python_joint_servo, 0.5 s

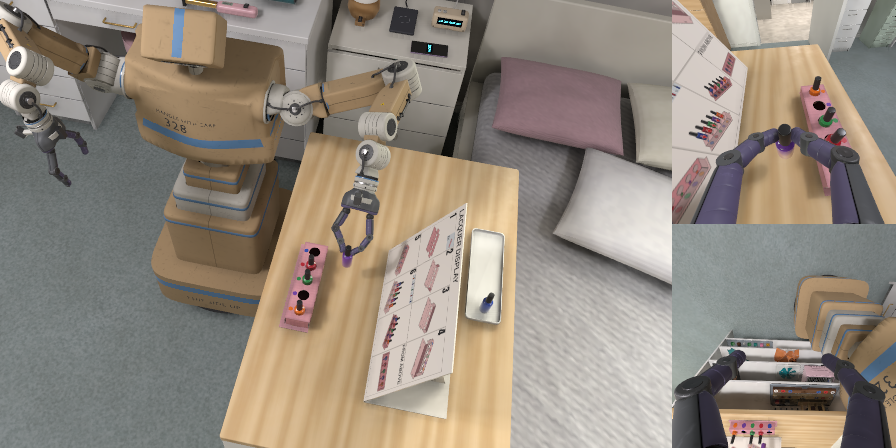R joints 162 32 -125 99 -70 60 -24, 372 -225 161, -2 26 -97, -100 -1 2, 89, tips 0 -53 146, 0 52 147. L joints 46 116 -25 121 -41 6 -152, 439 498 123, 79 -7 -61, -8 -100 0, 10, tips 0 14 145, 0 -12 146. Torso joints 267. Base. Camera 1257 553 1404, -57 -6 -82, -19 98 5
right.servo_j([2.823, 0.550, -2.179, 1.720, -1.227, 1.045, -0.415])
right.gripper.move(0.089)
right.move_thumb(0.000, -0.053, 0.146)
right.move_index(0.000, 0.052, 0.147)
left.servo_j([0.798, 2.030, -0.434, 2.120, -0.715, 0.111, -2.658])
left.gripper.move(0.010)
left.move_thumb(0.000, 0.014, 0.145)
left.move_index(0.000, -0.012, 0.146)
torso.move(0.267)
base.move(0.000, 0.000, 0.000)

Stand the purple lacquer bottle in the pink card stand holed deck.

right.servo_j([2.825, 0.552, -2.179, 1.722, -1.228, 1.046, -0.415])
right.move_index(0.000, 0.053, 0.147)
left.servo_j([-0.013, 2.083, 0.223, 1.977, -0.574, -0.004, -2.520])
left.gripper.move(0.000)
left.move_thumb(0.000, 0.003, 0.141)
left.move_index(0.000, 0.005, 0.138)
